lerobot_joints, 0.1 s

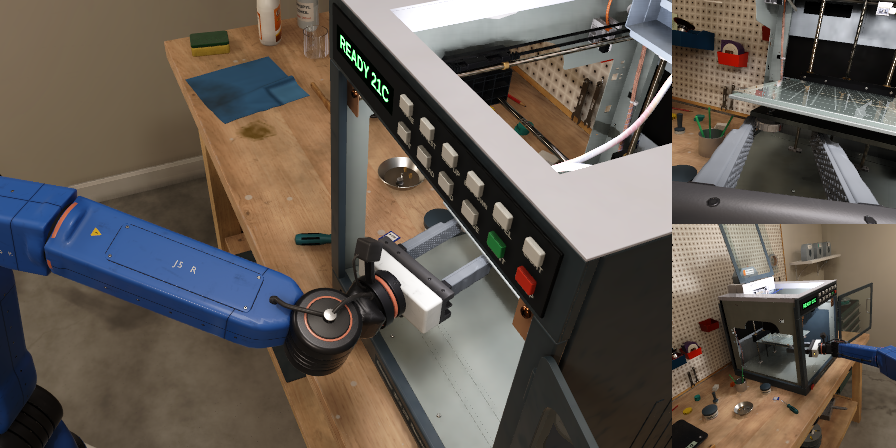R joints 82 8 98 -78 -53 -110, 597 -803 1074, 87 -50 0, -50 -87 1, 62. Camera -97 -881 1720, 67 29 -68, 39 -92 0
{"j1.pos": 81.6, "j2.pos": 7.5, "j3.pos": 97.6, "j4.pos": -78.3, "j5.pos": -53.5, "j6.pos": -109.8, "grip.pos": 49}

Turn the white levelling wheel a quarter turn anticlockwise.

{"j1.pos": 82.1, "j2.pos": 7.4, "j3.pos": 97.8, "j4.pos": -78.3, "j5.pos": -53.7, "j6.pos": -109.4, "grip.pos": 47}
